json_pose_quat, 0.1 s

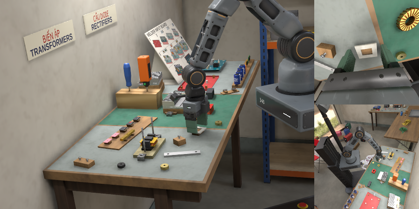R 459 -19 30, 0 0 -100, -75 -66 0, 68. Base. Camera 948 1360 644, -23 -91 -33, -95 28 -10
{"arm": {"position": [0.459, -0.019, 0.030], "rotation": [0.000, 0.911, -0.413, 0.003], "gripper": 0.068}, "base": [0.000, 0.000, 0.000]}

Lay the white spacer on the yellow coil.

{"arm": {"position": [0.459, -0.019, 0.024], "rotation": [0.001, 0.911, -0.413, 0.001]}}
